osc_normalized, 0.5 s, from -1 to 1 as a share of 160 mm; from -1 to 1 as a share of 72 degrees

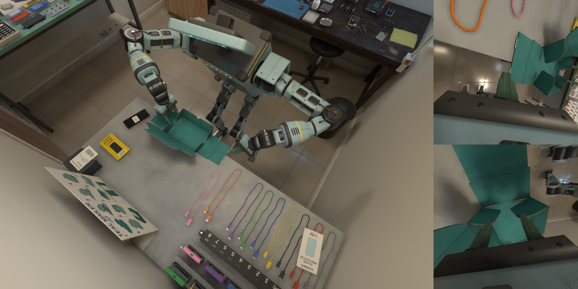R 492 -73 930, 1 26 -97, -100 -4 -2, 60. L 426 294 874, 34 -56 -75, 4 -79 61, 0. Base. Camera 840 504 1883, -34 -27 -90, -61 79 -1

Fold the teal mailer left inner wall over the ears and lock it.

[-0.014, 0.051, -0.034, -0.001, 0.002, -0.001, 0.09, 0.009, -0.135, -0.278, 0.000, 0.000, 0.000, 1.00, 0.000, 0.000, 0.000]
